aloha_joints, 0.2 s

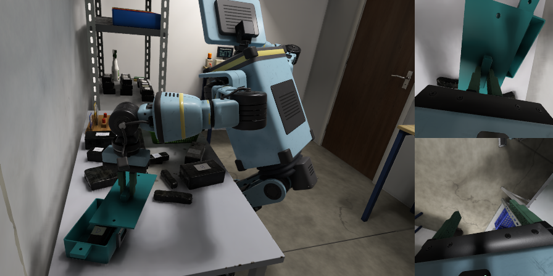R joints 27 108 17 121 -69 90 -146, 384 -416 976, 0 0 -100, 0 100 0, 110. L joints 108 142 -87 102 100 -83 -99, 50 699 882, -1 -1 -100, 85 53 -1, 15. Torso joints 333. Base. Camera -452 1104 1343, 50 -76 -41, -81 -58 11
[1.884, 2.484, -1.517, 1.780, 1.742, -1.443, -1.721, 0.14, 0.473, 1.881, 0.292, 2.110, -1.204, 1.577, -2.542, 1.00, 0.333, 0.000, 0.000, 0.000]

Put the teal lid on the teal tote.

[1.899, 2.493, -1.542, 1.639, 1.746, -1.450, -1.898, 0.00, 0.472, 1.881, 0.293, 2.110, -1.204, 1.577, -2.542, 1.00, 0.333, 0.000, 0.000, 0.000]
